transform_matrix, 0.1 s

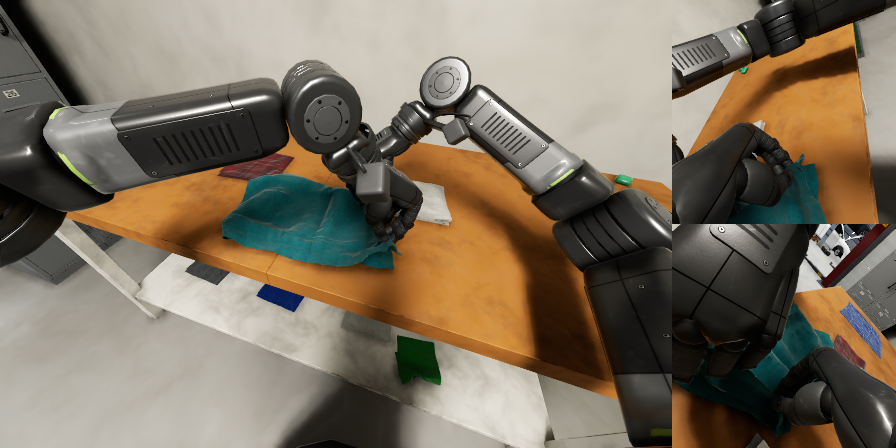R 568 -150 930, 0 -1 -100, 9 100 -1, 0, tips 16 41 125, 19 55 126, 4 50 126, -13 47 122, -27 49 110. L 445 -148 944, 0 0 -100, -13 99 0, 0, tips 16 -46 121, 21 -58 126, 5 -55 125, -13 -51 122, -27 -52 109. Head -10 30. Camera 205 -17 1212, 71 -15 -69, -16 -99 4
right matrix: -0.996 0.090 0.001 0.568 0.090 0.996 -0.006 -0.150 -0.002 -0.006 -1.000 0.930; gripper: 0.000; thumb: 0.016 0.041 0.125; index: 0.019 0.055 0.126; middle: 0.004 0.050 0.126; ring: -0.013 0.047 0.122; little: -0.027 0.049 0.110
left matrix: -0.992 -0.130 0.000 0.445 -0.130 0.992 0.004 -0.148 -0.001 0.004 -1.000 0.944; gripper: 0.000; thumb: 0.016 -0.046 0.121; index: 0.021 -0.058 0.126; middle: 0.005 -0.055 0.125; ring: -0.013 -0.051 0.122; little: -0.027 -0.052 0.109
head: -0.171 0.519

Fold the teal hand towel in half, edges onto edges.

right matrix: -0.991 0.133 0.000 0.569 0.133 0.991 -0.005 -0.149 -0.001 -0.005 -1.000 0.928; thumb: 0.020 0.075 0.107; index: 0.020 0.034 0.117; middle: 0.005 0.041 0.121; little: -0.027 0.049 0.109
left matrix: -0.998 -0.069 -0.002 0.445 -0.069 0.998 -0.003 -0.147 0.002 -0.003 -1.000 0.936; thumb: 0.019 -0.066 0.110; index: 0.020 -0.040 0.118; middle: 0.005 -0.047 0.121; little: -0.028 -0.053 0.109
head: -0.173 0.519
